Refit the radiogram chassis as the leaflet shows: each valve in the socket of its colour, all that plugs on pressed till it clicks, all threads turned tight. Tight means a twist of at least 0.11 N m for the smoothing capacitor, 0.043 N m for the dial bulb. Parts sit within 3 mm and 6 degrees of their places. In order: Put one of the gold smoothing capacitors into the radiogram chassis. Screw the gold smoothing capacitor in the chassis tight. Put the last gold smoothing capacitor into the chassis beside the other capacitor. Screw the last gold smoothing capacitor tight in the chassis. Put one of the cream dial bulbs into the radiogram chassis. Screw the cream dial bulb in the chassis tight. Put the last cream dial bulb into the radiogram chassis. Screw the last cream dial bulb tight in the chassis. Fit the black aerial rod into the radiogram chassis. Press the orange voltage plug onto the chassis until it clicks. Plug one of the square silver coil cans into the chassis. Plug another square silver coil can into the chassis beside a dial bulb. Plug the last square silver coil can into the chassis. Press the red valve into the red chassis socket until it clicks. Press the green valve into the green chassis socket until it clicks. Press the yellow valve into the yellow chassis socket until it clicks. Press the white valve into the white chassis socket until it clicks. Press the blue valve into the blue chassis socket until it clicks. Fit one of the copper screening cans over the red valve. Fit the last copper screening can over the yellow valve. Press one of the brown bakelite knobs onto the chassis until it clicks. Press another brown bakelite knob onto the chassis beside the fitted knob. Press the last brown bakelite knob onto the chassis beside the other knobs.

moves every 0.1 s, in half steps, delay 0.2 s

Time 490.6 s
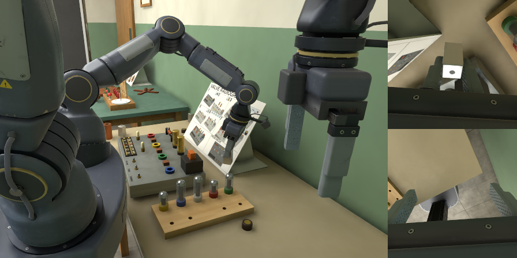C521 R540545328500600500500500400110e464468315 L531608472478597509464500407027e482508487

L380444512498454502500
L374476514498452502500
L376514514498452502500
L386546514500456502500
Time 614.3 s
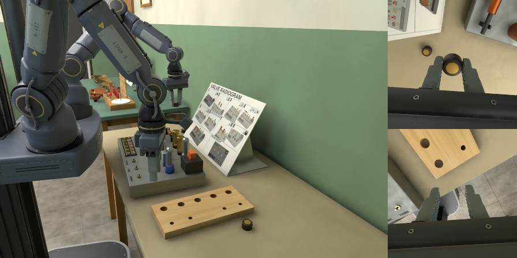C521 R479598414500600500494500400038e436474405 L483593567500600501414501449028e419490582

L434512376500496502500
L440510370500496500500
L444510368498496500500
L452512370498496500500
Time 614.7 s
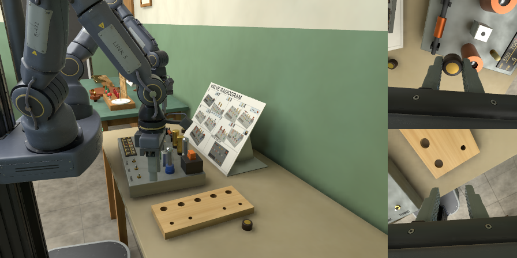C521 R479598414500600500494500400038e436474405 L467596542500600501415500447028e419484574

L456518366
L464528368500496500500e570518412
L466540372
L472550378498496500500
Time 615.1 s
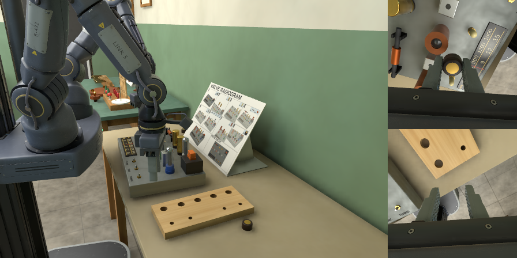C521 R479598414500600500494500400038e436474405 L458598518500600501417501445028e429482559

L474556386498496500500
L484556424
L490554462
L496532490
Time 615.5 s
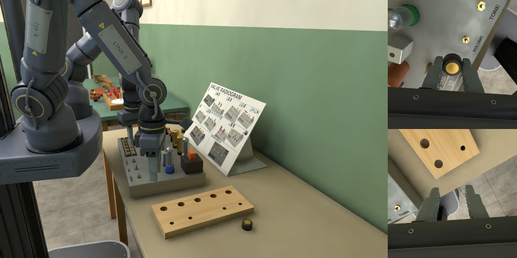C521 R479598414500600500494500400038e436474405 L451609489500600501418500443028e443489536

hold
R498498502
hold
hold
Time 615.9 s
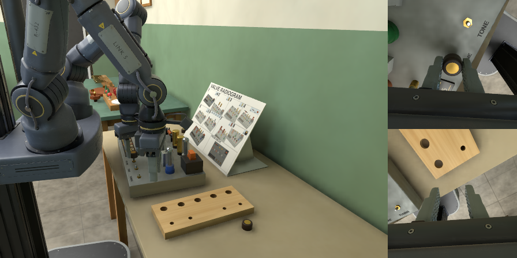C521 R479598414500600500494500400038e436474405 L450616483500600500418500442028e447494528

hold
hold
R498498502 L498500502
R498498504
hold
R498498502
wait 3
L498502502
L496504502
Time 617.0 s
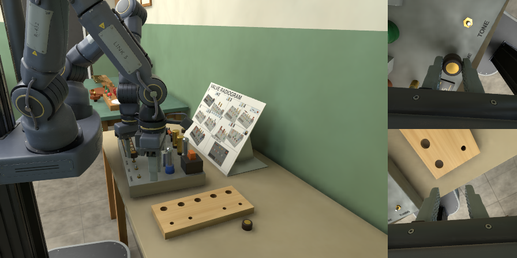C521 R479598414500600500494500400038e436474405 L450617483500600500418500442028e447493528

L496506502
L498506502
L500504500
hold
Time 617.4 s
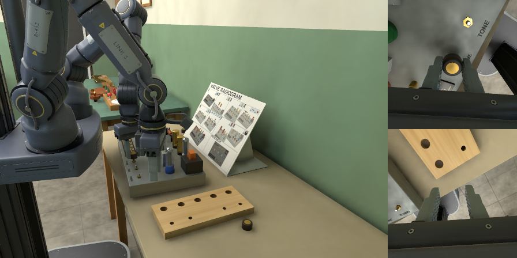C521 R479598414500600500494500400038e436474405 L450618483500600500418500442028e447494527

L498500502
L498500504
L496500504
hold
L496500500
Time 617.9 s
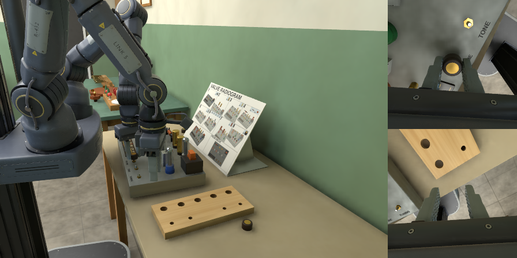C521 R479598414500600500494500400038e436474405 L450618483500600500418500442028e448494527

hold
L500500500
L500500500
L498504502
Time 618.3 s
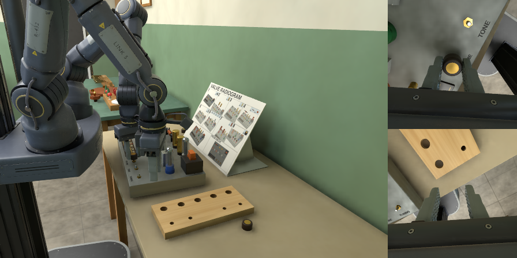C521 R479598414500600500494500400038e436474405 L450618483500600500418500442028e448494526

L498508502
L498510502
L498508500
L498508500
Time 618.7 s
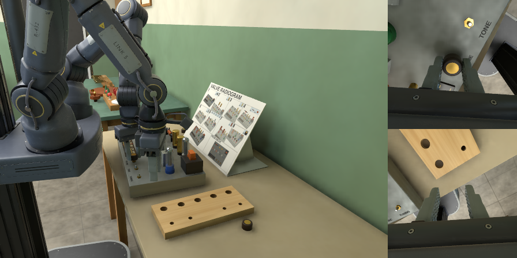C521 R479598414500600500494500400038e436474405 L450619484500600500418500442028e448495526

L498506502
L498500502
hold
hold
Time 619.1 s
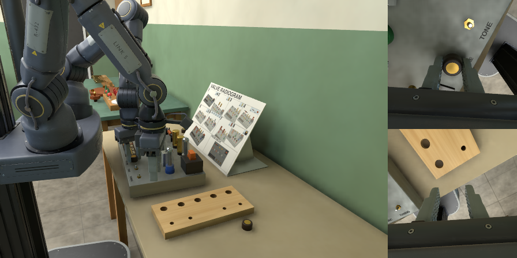C521 R479597414500600500494500400038e436474405 L450621483500600500418500442028e449496525

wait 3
L498504502
L498508502
L498512502
L498514502
hold
hold
L498508502
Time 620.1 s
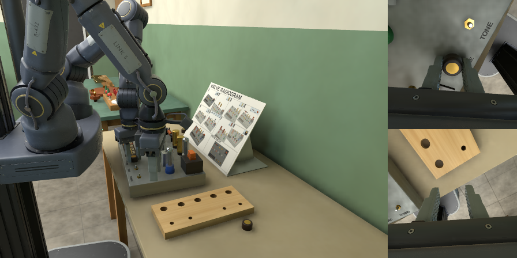C521 R479598414500600500494500400038e436474405 L450621483500600500418500442028e449496525

L498504502
L498500502
L498496502
hold
hold
L498498502
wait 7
L498498502500500500513
hold
hold
hold
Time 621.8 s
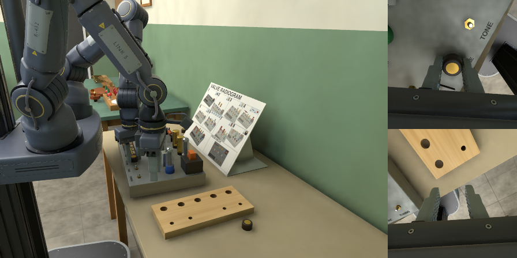C521 R479598414500600500494500400038e436474405 L450621483500600500418500442028e449496525

hold
L498500500
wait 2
R492498500 L498494502
R466498494500504500500 L498468506
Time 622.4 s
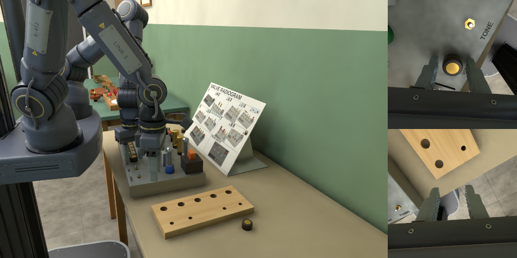C521 R479598414500600500494500400038e436474405 L450621483500600500418500442041e449496525

R438498488500508500500 L504438516500500500509
R428498484500508498500 L516422548
R436498486500508500500 L532424584
R460498494 L544432610
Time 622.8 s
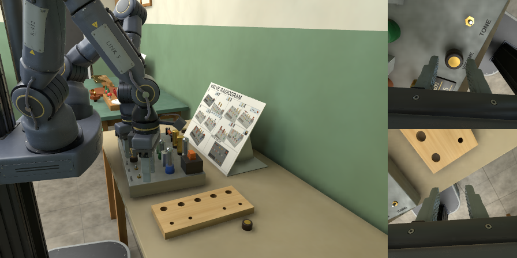C521 R473598413500600500491500400038e432472405 L451615485500600500418500442041e446492530

L546446620
L548464626
L550484628
L550502628
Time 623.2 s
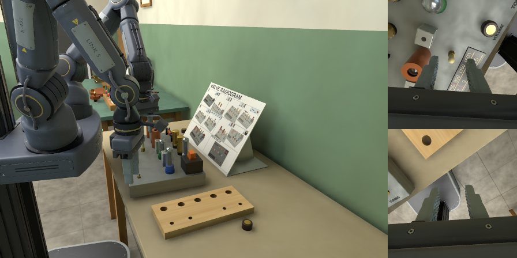C521 R464597411500600500488500401038e426470404 L459600505500600500418500442044e435484553

L552516630e482526570
L552528628
L550534628
L550536628
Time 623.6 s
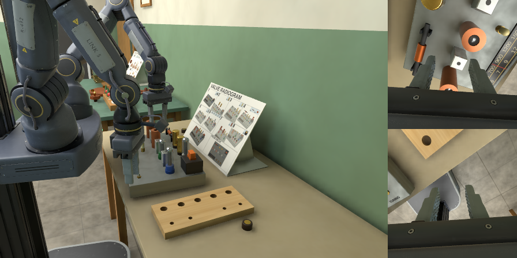C521 R464597411500600500488500401038e427470404 L470600532500600500418500442050e428487569

L550534626
L548534622
L550534622
L548538620
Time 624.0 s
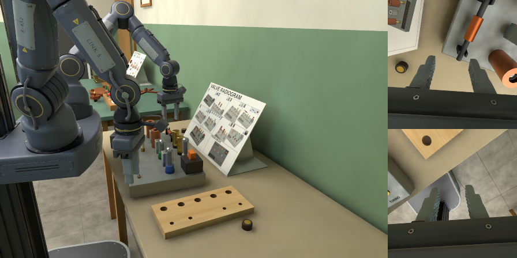C521 R464597411500600500488500401038e426470404 L479606555499600500418499442050e428496581

L546540610
L534540584
L522536552e510550520
L510522524
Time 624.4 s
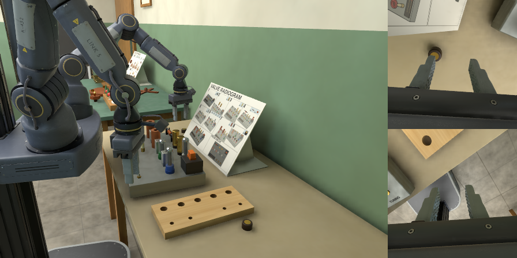C521 R464597411500600500488500401038e426470404 L490614581499600500418499442050e430508589

hold
L500498498
hold
hold
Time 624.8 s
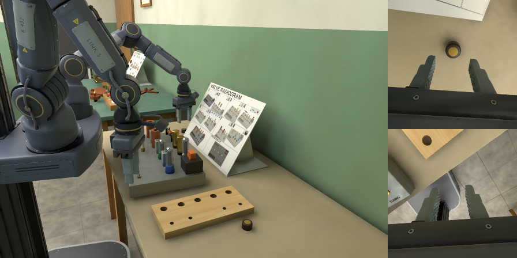C521 R464597411500600500488500401038e426470404 L494621591500600500418500442050e431515592

hold
R498500498
R498500496 L500498496
hold
hold
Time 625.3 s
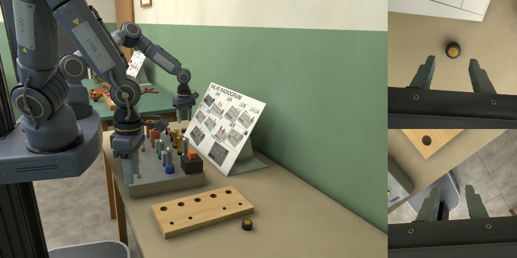C521 R464597411500600500488500401038e426470404 L494621591500600500418500442050e431515592

hold
L496528498
L496556498
L496568500
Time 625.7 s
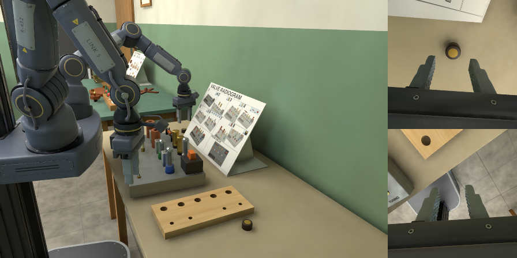C521 R464598411500600500488500401038e426470404 L494621591500600500418500442050e431515592

L500556500
L498534500
hold
L498498500
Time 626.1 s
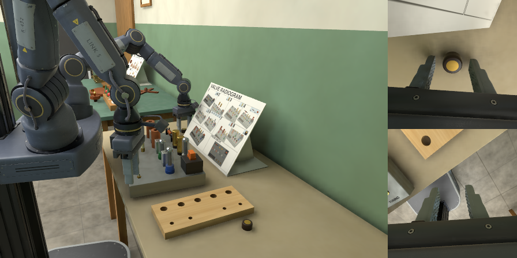C521 R464598411500600500488500401038e426470404 L494634591500600500418500442050e435523592

L498496498500498500470
hold
hold
hold
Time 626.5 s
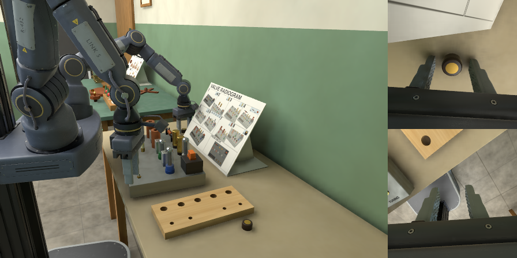C521 R464598411500600500488500401038e426470404 L494634591500600500419500442050e435524592

hold
hold
hold
hold
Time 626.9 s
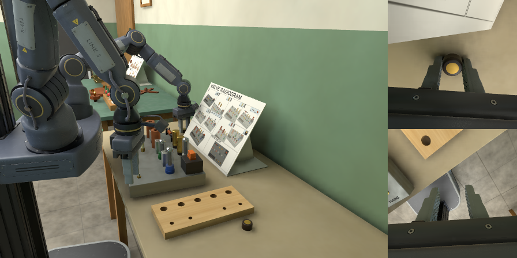C521 R464598411500600500488500401038e426470404 L494634591500600500419500442029e435523592

L498500500500500500491
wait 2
R504498478500504500500 L498472496
R508498454500508500500 L496440492
R514500430500514498500 L492408474
R516500420500516498500 L484398452
R512500430500514500500 L472414422
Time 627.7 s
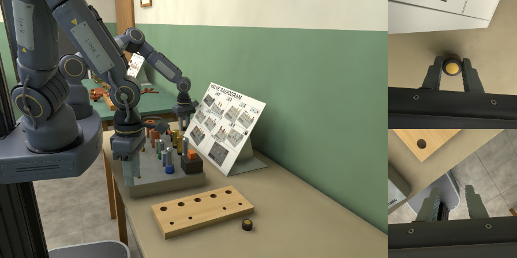C521 R465597407500600500485500401038e426471403 L494629590500600500419500442028e434519592

R508498450500508500500 L466440396e484438470
R504498474500504500500 L460458382
L460466380498500500500
R498500500 L458468378
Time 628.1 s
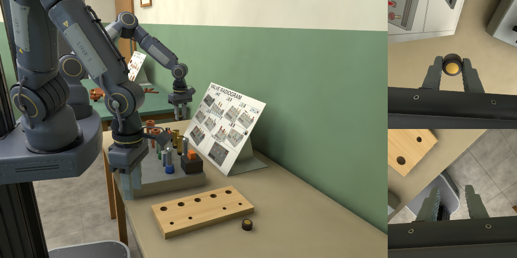C521 R468597393500600500476500403038e427472400 L489611575500600501419501442028e429503586

L460470378
L460470378
L460468378
L458472380
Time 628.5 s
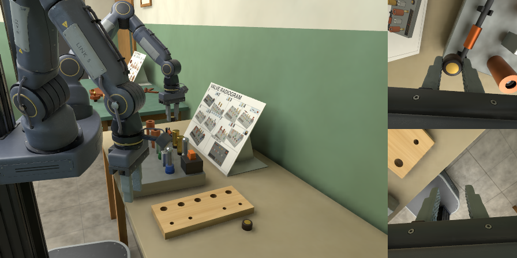C521 R468598392500600500475500403038e427472400 L481605549500600500419500442028e429493577

L458478376
L458490378e528492440
L458500376e536500434
L458514378
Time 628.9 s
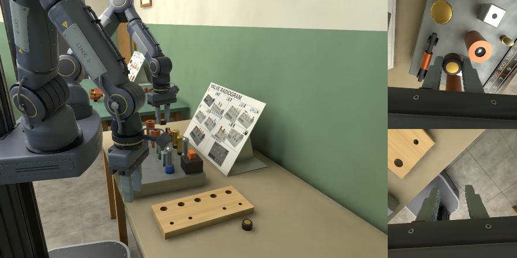C521 R468598391500600500475500403038e428472400 L472599523500600500419500442028e432487564

L460526378
L460532380
L460532380
L460536386
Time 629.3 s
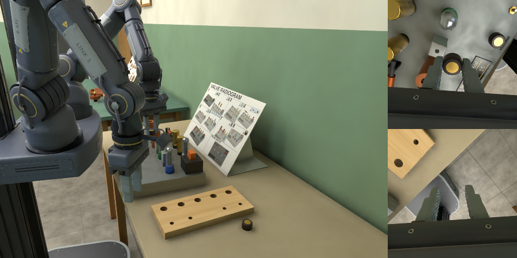C521 R468598391500600500475500403038e428472400 L464602498500600500419500442028e440488548

L464542398
L474546432
L488544468
L494528490e514522482
